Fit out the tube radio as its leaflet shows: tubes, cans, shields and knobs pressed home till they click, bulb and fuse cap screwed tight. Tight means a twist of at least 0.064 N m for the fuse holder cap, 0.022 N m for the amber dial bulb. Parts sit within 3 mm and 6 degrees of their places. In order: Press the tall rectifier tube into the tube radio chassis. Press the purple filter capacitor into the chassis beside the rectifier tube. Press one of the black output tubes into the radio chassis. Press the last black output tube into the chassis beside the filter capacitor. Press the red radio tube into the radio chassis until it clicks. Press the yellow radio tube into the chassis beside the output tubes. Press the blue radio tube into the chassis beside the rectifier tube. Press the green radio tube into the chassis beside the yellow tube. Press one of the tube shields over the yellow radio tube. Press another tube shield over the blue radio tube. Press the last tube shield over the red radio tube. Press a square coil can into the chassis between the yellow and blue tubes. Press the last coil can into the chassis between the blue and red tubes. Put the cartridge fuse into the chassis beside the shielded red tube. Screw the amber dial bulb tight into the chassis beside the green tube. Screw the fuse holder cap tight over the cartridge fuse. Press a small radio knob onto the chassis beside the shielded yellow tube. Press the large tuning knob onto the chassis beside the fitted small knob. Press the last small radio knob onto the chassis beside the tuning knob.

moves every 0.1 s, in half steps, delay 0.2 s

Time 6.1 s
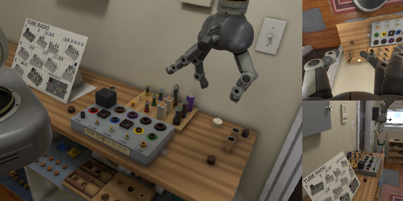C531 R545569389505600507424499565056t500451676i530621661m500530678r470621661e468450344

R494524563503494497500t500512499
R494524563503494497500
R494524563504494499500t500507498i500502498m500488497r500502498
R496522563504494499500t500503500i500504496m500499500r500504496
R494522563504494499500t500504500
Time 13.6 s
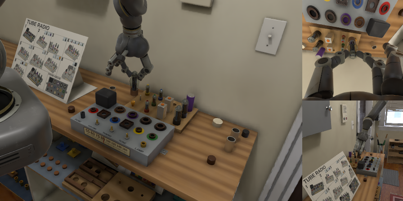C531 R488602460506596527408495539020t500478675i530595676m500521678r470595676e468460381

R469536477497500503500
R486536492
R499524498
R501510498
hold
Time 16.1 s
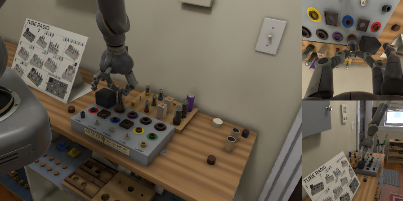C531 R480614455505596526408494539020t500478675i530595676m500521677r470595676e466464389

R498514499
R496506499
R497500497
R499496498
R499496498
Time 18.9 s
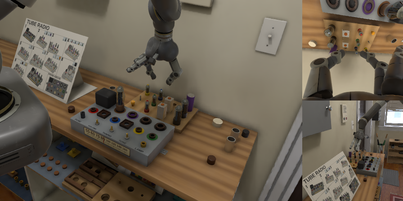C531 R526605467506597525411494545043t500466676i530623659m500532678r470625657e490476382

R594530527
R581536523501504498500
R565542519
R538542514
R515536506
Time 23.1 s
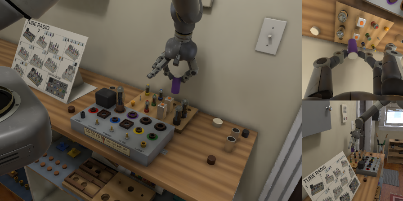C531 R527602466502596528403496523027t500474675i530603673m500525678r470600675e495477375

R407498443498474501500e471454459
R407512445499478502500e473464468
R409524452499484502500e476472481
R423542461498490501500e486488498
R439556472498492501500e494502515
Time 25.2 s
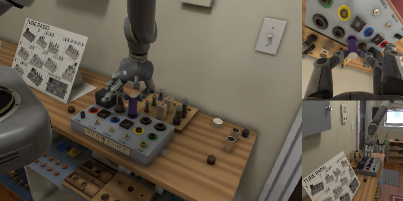C531 R493617447494596526400495499027t500474675i530603673m500525678r470599675e489470373

R500510500
R500512500
hold
hold
R498516499
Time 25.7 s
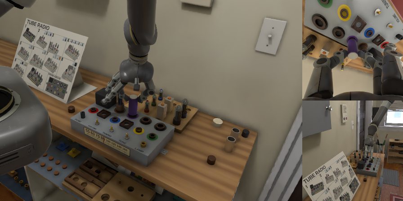C531 R493618447494596526400495498027t500474675i530603673m500525678r470599675e489471374

R498522499
R500524500
R500524500
R498522499
hold
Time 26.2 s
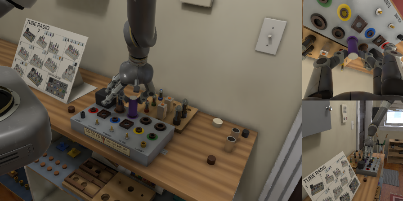C531 R493619447495596527400495498027t500475675i530603673m500525677r470599675e490472375

R499514498
R499506498
R499500498
R499496496
hold
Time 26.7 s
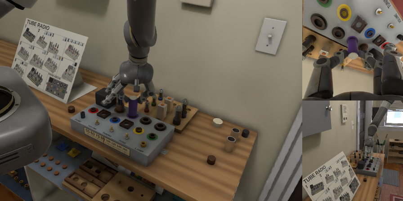C531 R493619447494596526400495498027t500475675i530603673m500525677r470599675e489471375

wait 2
R500500500t500512496i500503498m500481494
R500502500t500499500i500501500m500499500
Rt500498500m500501500
Rt500497500m500502500
Rt500498500m500502500
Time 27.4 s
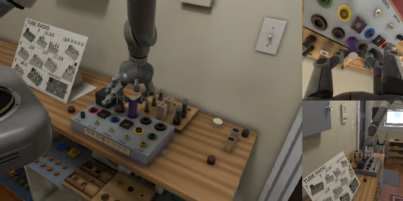C531 R493618447494596526400495498030t500473676i530603674m500526678r470599675e489471374

R500500500t500498500r500502499
R500486500i500501499r500503498
R502470499i500503498r500504498
R511462499t500499500i500509494r500509494
R526460503496498499500t500499500i500512492r500513492
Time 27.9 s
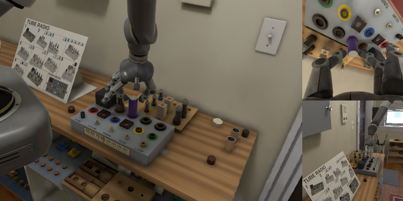C531 R494614447495596526400495499035t500470676i530605672m500528678r470603673e488469372

R554468506490496499500i500514490m500501500r500513491
R579480508485494500500t500499500i500512491r500513490
R595494508483494502500t500499500i500508493r500506495e527530507
R601502508482494499500i500505495r500506495
R601510510482492499500i500505496r500505496
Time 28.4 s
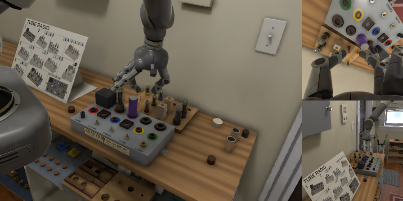C531 R510607448494598517400494495037t500469676i530620661m500529678r470615665e493472369

R599516509482494497500i500503497r500505496
R587526508484496498500r500505496
R568532507488496497500i500505496r500505496
R540536504493496496500i500503497r500505495
R516534500
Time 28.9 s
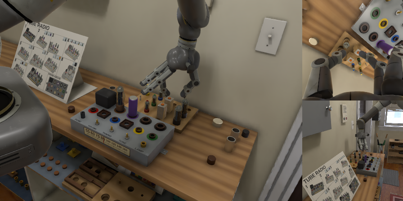C531 R536613450494600500401494490037t500469676i530620661m500529678r470621660e501487378

R502522501i500505496r500504496
R500510500i500503497
Ri500503497
R500504500i500505496
Ri500503497
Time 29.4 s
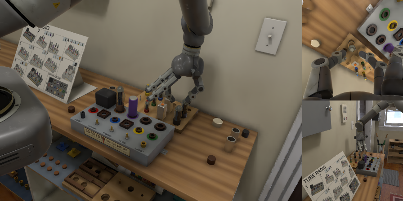C531 R537616450495600500401495489037t500469676i530619662m500529678r470621660e502490380

Ri500503497r500505496
Ri500505496
Ri500505496
R500504500i500505496r500501499
R499514502i500505496
R499526502
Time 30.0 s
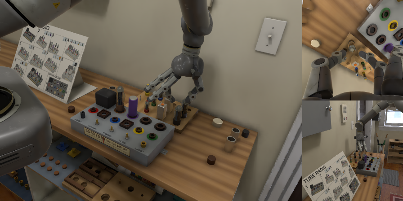C531 R537617450495600500401495489037t500469676i530621660m500529678r470625656e502490380

R501536502
R501540502i500502498
R500538500
R500530500500500500500i500503497
R498518499
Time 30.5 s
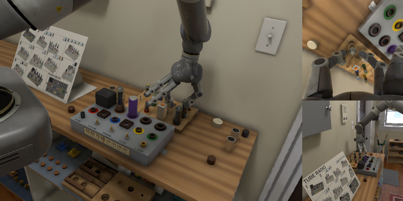C531 R537625450495600499401495489037t500469676i530623659m500529678r470625656e504496383

hold
hold
R500502500t500504500i500502498m500496500
Rt500505500m500495500
Rm500495500
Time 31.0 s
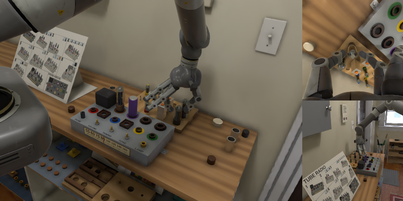C531 R537628450495600499401495489035t500470676i530622659m500528678r470625656e505497383

Rt500505500i500503497m500495500
Rt500504500m500495500
Rt500504500m500495500
Rt500503499i500503497m500494498r500498501
Rt500509497i500500499m500484494r500495504
R500502500t500515494i500496503m500475489r500493506
Rt500516494i500493505m500475489r500492506
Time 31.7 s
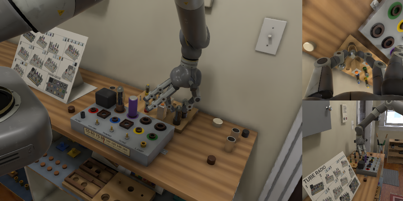C531 R537627450495600499401495489025t500475676i530621661m500523679r470624658e505497383

R500500500t500517493i500494504m500474489r500492506
R500488500t500517494i500496503r500492506
R499472498r500492505
R495456488500502500500i500501499r500492505
R488446476500504500500r500492505
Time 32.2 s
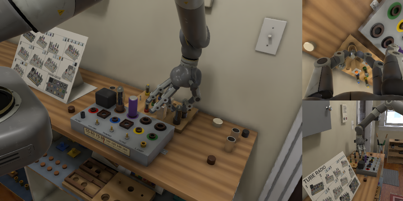C531 R537625450495600499401495489023t500476675i530607671m500522678r470613666e504495382

R475444462r500492505
R460450448r500492505
R449462443r500491504
R444478446499498502500
R449498456i500505497r500495502
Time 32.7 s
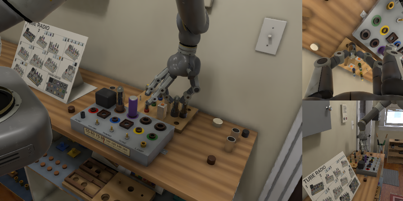C531 R530611440495600500401495491023t500476675i530603673m500522678r470601673e497478372

R459514467498498501500
R478524482
R491526494
R499520498
R500510500
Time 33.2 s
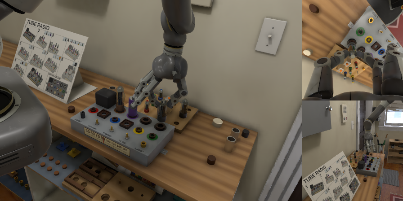C531 R519612431495600499401495490023t500476675i530607671m500522678r470595676e495474369

hold
hold
hold
R499508502502500499500
R499512502
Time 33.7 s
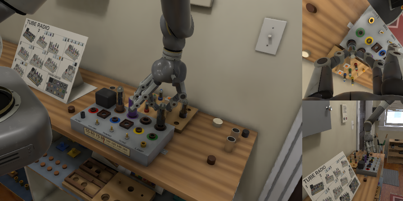C531 R519614431495600499401495490023t500476675i530608671m500522678r470595676e495475370

R499510502
R499508502
R500508500
R500508500
R500510500
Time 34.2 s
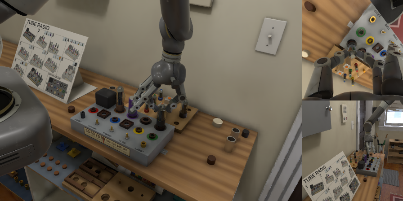C531 R519617432495600500401495490023t500476675i530608671m500522678r470595676e496476371

R500510500
hold
hold
R500510500
R500516500
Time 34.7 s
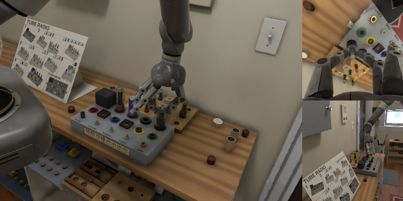C531 R519618432495600500401495490023t500476675i530608671m500522677r470595676e496477371

R500520500
R499524498
R499524498
R498522499
R498514499
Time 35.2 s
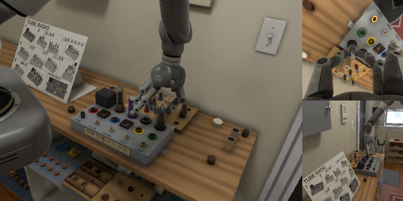C531 R519618432496600500401496490022t500477675i530608671m500522677r470595676e497477371

R498506499
R498500499
R498496499
R498496499
R500496500
hold
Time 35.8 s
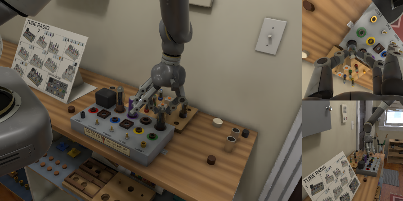C531 R519618432495600500401495490023t500476675i530608671m500522678r470595676e496477371

hold
R500500500t500509497m500487495
R500502500t500499500m500499500
Rt500498500m500501500
Rt500497500m500502500
Rt500497500m500503500
R500500500t500495500i500505497m500505500r500509496
R500484500t500496500i500511492m500505500r500519490
R500468500r500520489
R503458503500504500500i500507495r500517489
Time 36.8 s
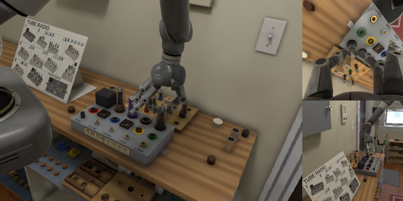C531 R519616432495600500401495490035t500470676i530610669m500528678r470602673e496476370

R511458513500512500500i500505495r500512491
R527470532500528500500i500506495r500508493
R541488550500544500500i500507494r500506495
R554500564499556502500r500503497
R560506571499562502500i500502498r500505496
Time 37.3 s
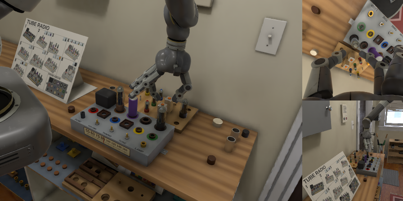C531 R525607438496600501401496510037t500469676i530622659m500529678r470621660e494474372

R559512573500564500500
R558516573499564498500r500503497
R553524565501558498500i500503497r500501499
R544532553501546498500
R529536530502528501500
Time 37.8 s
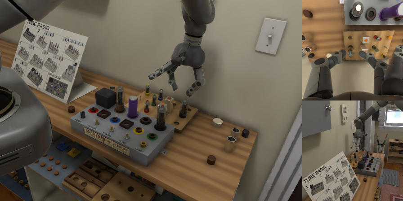C531 R540610458496600503424495565038t500469676i530622660m500529678r470625657e497489387

R513534514502512499500
R503522503
R500510500
hold
hold
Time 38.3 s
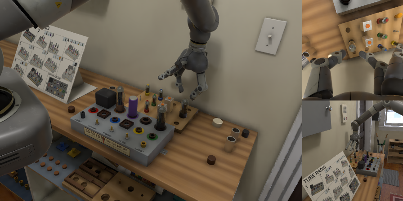C531 R544616463496600504433495574038t500469676i530622659m500529678r470625657e499496392

hold
hold
R499516502
R499530502
R499538502
R502538501
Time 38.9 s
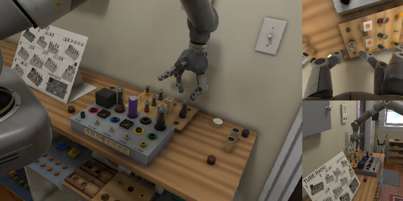C531 R544618463496600504433495574038t500469676i530622659m500529678r470625657e499498392

R500536500
R500530500
R500520500
hold
hold
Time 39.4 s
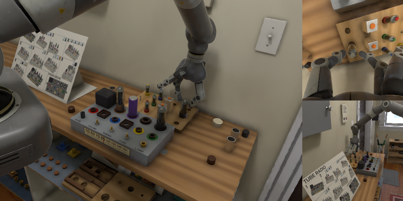C531 R544627463496600504433495574038t500469676i530622659m500529678r470625657e501503394

hold
Rt500504500i500502498m500496500
Rt500505500m500495500
Rm500495500
Rt500505500i500503497m500495500
Rt500505500m500495500
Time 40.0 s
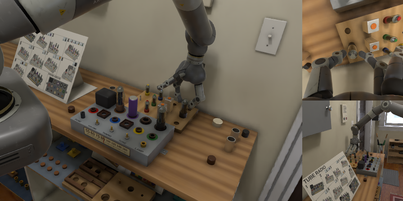C531 R545628463497600504433495574031t500472676i530621660m500526678r470625657e501503394

Rm500495500
Rt500503499i500503497m500494498r500499501
Rt500509497i500500499m500485494r500495504
Rt500515494i500496503m500476489r500493506
Rt500517493i500494505m500475489r500493506
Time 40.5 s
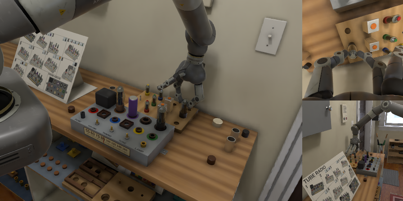C531 R545628463497600504433495574024t500475676i530619662m500522678r470622659e501503394

R500498500t500518493i500494504m500474489r500492506
R498484499t500517494i500496503m500475490r500492506
R495468497500502500500i500496502r500492506
R482454483500506500500i500494504r500492505
R464444470500508500500i500496503r500492505
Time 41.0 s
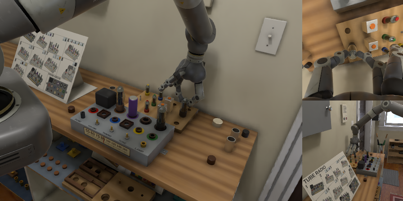C531 R544622462497600504434495575023t500476675i530609669m500522677r470611668e500500393

R448438460500512500500i500494503r500493504
R435440454499516502500i500497502r500492504
R423450453499518502500i500499500r500493504
R415464455498520501500i500497501r500494503
R409484460498520501500i500498501r500495502
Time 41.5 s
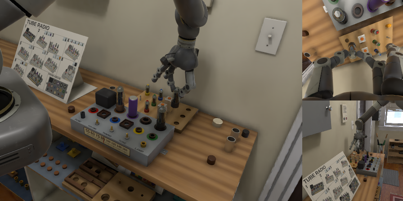C531 R529608452498600506444494582023t500476675i530604672m500522677r470601674e490478383

R409504462499518502500i500496502
R421522461499516502500i500495502r500497501
R444534463498514501500i500497502
R469538475i500497501
R488536491499502502500i500497501
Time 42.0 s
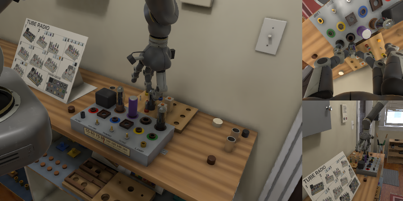C531 R507609441499600505458495591023t500476675i530598675m500522677r470595676e479467381

R497522497i500499500
R501510498i500497501
hold
hold
R499502502
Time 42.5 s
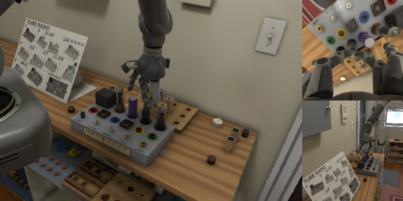C531 R506614439498600505459494591023t500476675i530595676m500522677r470595676e480468382

hold
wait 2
R499506502498500499500
R499512502497500497500
R499512502
R500510500
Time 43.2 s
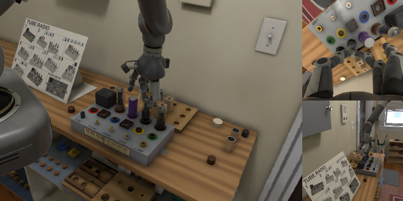C531 R506615440498600504459495591023t500476675i530594676m500522677r470595676e480469384

R500508500
R500508500
R500508500
R500510500
hold
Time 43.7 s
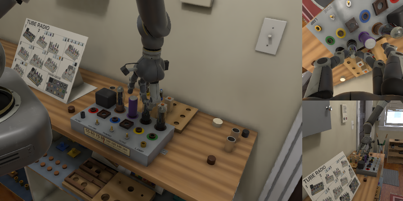C531 R506617440499600504459496591023t500476675i530594676m500522677r470595676e480470385

hold
hold
R500510500
R500516500
R498520499
R498524499
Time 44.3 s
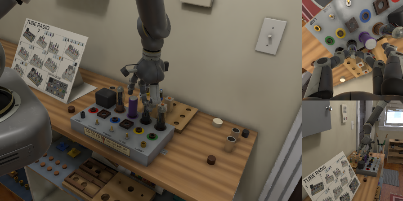C531 R506618440499600504459496591022t500476675i530594676m500522677r470595676e481471386

R498524499
R498522499
R498514499
R498506499
R498500499
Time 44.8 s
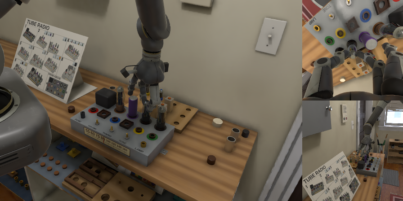C531 R506618440499600504459496591022t500476675i530594676m500522677r470595676e481471386

R498496499
R498496499
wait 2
R500500500t500509497m500487496
R500502500t500500499m500499500
Rt500498500m500501500
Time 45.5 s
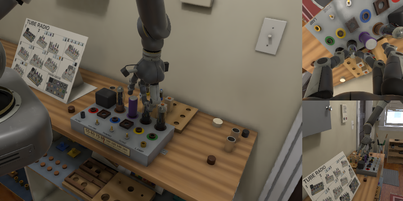C531 R506618440499600504459496591023t500476676i530594676m500522677r470595676e481471385

Rt500497500m500503500
hold
R500498500
R500484500
R500470500i500514493m500501500r500513493
R501458504t500499500i500520489r500517491
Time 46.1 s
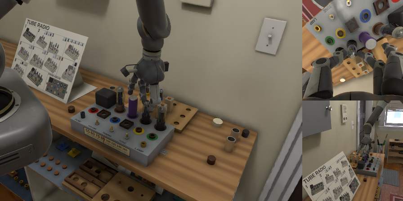C531 R506617440499600504459496591030t500472676i530594676m500525678r470595676e480470384

R502456515i500520488m500501500r500517490
R507470543i500516489r500516489
R510492571499498502500i500512491m500501500r500514490
R506522586i500509493r500511492
R502544589r500506495
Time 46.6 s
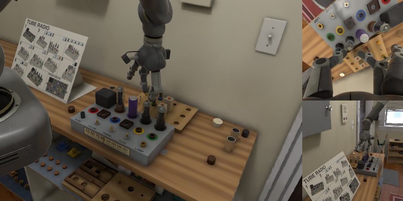C531 R507607447499600504459496591031t500471676i530617663m500526678r470615664e478469385

R496558578i500502498r500502498
R495564559502502499500
R498556532504502499500r500504497
R501542513i500503497
R499524502r500503497
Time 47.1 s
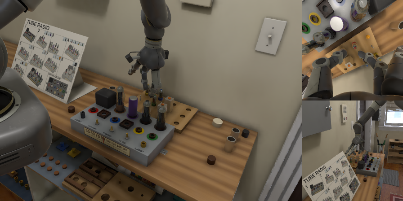C531 R506620467498600503459496591032t500471676i530622659m500527678r470621660e482484399

R500510500
R500504500502500501500
R501504498
hold
hold
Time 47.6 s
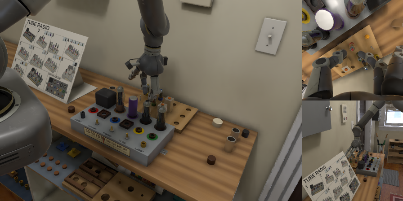C531 R507624468498600505459494591032t500471676i530622659m500527678r470625657e483486400

hold
R499514502t500502499i500502498m500497499r500499501
R499526502t500505499i500499500m500493498r500496504
R500534500t500502500i500502498m500498500r500500501
R500536500t500504499i500501499m500494499r500496503
